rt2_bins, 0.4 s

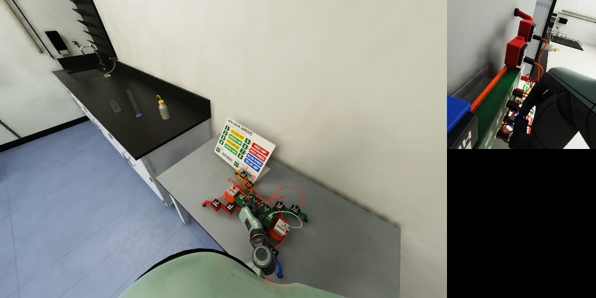R 356 -325 117, 46 -80 -39, 87 49 3, 1, tips 24 41 129, 25 68 131, 8 53 78, -14 51 69. Base. Head -24 44. Camera 105 -33 869, 66 -29 -69, -40 -92 0

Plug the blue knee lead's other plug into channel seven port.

0 124 124 128 128 128 125 255 127 128 128 128 128 128 128 128 129 128 128 128 128 128 128 128 128
